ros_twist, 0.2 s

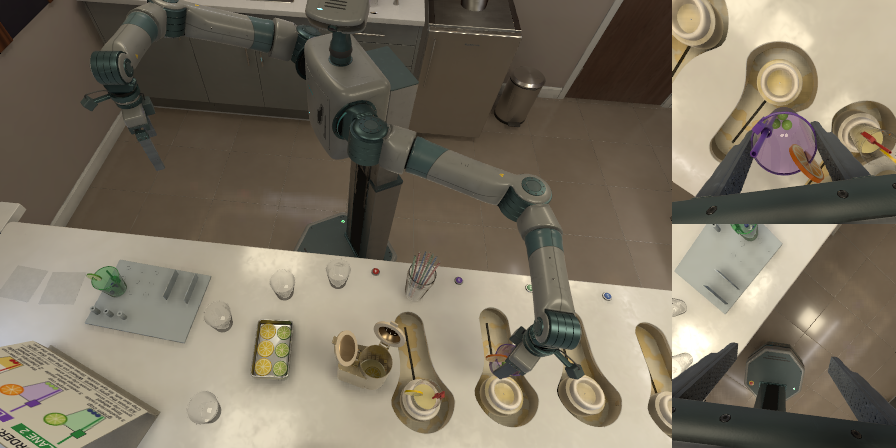R 621 1 396, 0 0 -100, 0 -100 0, 128. L -57 865 165, 0 0 -100, 94 35 0, 75. Base. Camera 471 919 1202, -23 -50 -83, -92 40 1

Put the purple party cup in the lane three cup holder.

right_twist: {linear: {x: 0.000, y: 0.000, z: 0.000}, angular: {x: 0.00, y: 0.00, z: 0.00}}
right_gripper: {position: 0.128}
left_twist: {linear: {x: -0.025, y: 0.064, z: -0.073}, angular: {x: 0.00, y: 0.00, z: 0.00}}
left_gripper: {position: 0.074}
cmd_vel: {linear: {x: 0.000, y: 0.000}, angular: {z: 0.00}}
